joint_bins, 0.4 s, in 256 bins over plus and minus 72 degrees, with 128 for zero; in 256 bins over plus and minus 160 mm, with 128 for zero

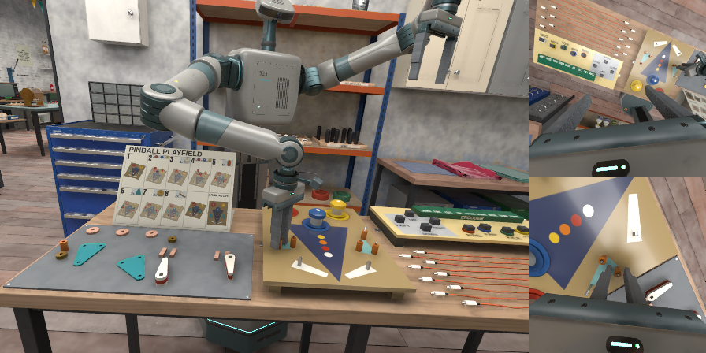R joints 70 40 -92 97 -108 78 40, 598 -223 60, 0 0 -100, 34 -94 0, 29. L joints 121 35 -98 83 -66 103 -131, 632 230 533, 0 0 -100, 0 -100 0, 128. Torso joints 833. Base. Camera 1130 -598 452, -82 48 -30, 48 87 7

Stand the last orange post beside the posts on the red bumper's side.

132 133 130 135 132 133 129 57 128 128 128 128 128 128 128 255 128 128 128 128
